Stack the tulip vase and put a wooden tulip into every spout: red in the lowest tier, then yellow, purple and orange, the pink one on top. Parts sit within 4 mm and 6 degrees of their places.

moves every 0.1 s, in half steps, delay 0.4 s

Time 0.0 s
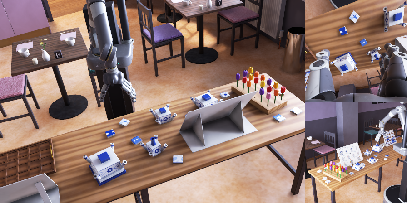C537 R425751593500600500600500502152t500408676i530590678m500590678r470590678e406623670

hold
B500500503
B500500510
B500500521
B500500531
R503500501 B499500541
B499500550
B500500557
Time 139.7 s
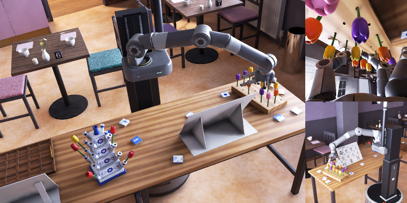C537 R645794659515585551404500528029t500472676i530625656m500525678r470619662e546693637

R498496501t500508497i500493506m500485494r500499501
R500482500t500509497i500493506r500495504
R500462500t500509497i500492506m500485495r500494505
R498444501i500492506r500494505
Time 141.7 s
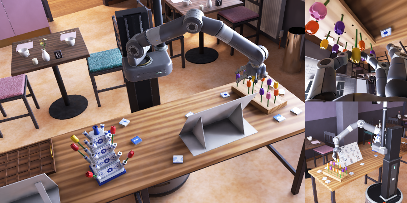C537 R628777652513586549403500526022t500476676i530595676m500521678r470607670e534665631

R398488463496492506500e447454492
R400488464496492506500r500497501e448458496
R400488464495492504500e449458498
R399488462495492504500e450460499
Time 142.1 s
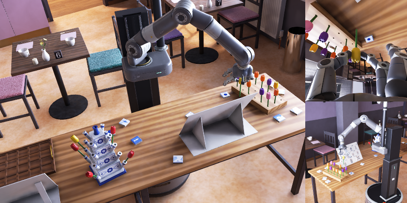C537 R606774644510588547402500522022t500476676i530594676m500521678r470600674e521651627

R400488464496492506500e451464503
R400490464494492507500e450466506
R399492462493492505500
R399490462495492504500
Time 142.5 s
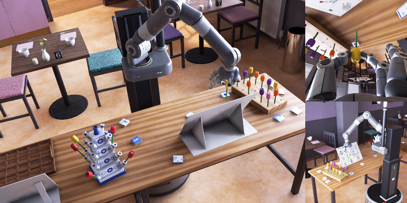C537 R581771635506590544401498516022t500476676i530594676m500521678r470596676e509641626

R399490462496492506500
R399490462494492507500
R399492462493492505500
R399492462493492505500
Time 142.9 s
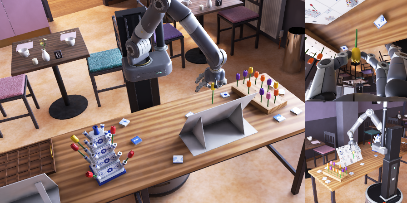C537 R559769627501592540401496511022t500476676i530594676m500521678r470596676e498633627

R399492462494492507500
R400492464494494507500
R399492462494494507500
R399490462493492505500
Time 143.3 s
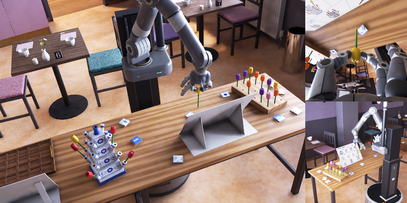C537 R536767619497593536400494506022t500476676i530594676m500521678r470596676e487627630

R399490462493492505500
R399490462494492507500
R399492462494492507500
R399492460494492507500
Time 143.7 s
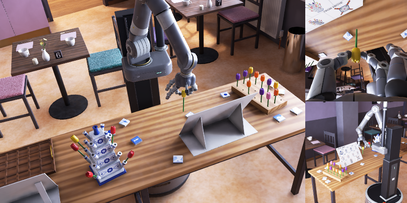C537 R514765611492595532400491501022t500476676i530594676m500521678r470596676e478622633

R399490460494492507500
R399488460494494507500
R399488462494494507500
R399488462494494507500
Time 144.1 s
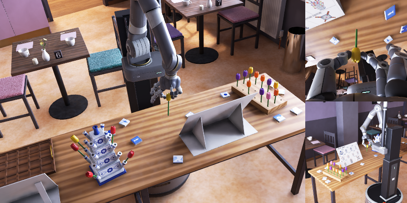C537 R495764604488595528401489497022t500476676i530594676m500521678r470596676e471620637

R401488459492492508500
R400488458492492508500
R398488458494494507500
R398488458495494504500
